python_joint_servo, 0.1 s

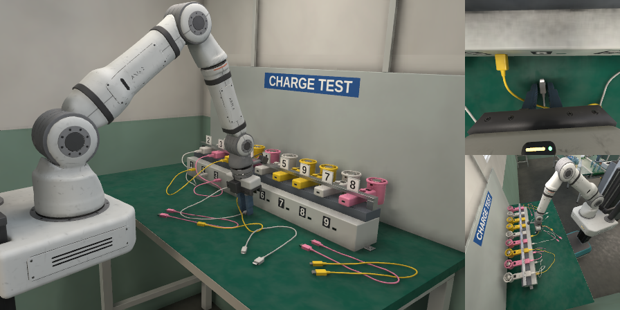R joints 8 45 111 3 13 -5, 588 -70 14, 18 -1 -98, -10 -100 0, 21. Torso joints 533. Base. Camera -308 -822 472, 72 66 -23, 68 -73 2
arm.servo_j([0.137, 0.790, 1.944, 0.052, 0.226, -0.089])
arm.gripper.move(0.021)
torso.move(0.533)
base.move(0.000, 0.000, 0.000)

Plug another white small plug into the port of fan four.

arm.servo_j([0.138, 0.791, 1.948, 0.053, 0.221, -0.091])
arm.gripper.move(0.000)
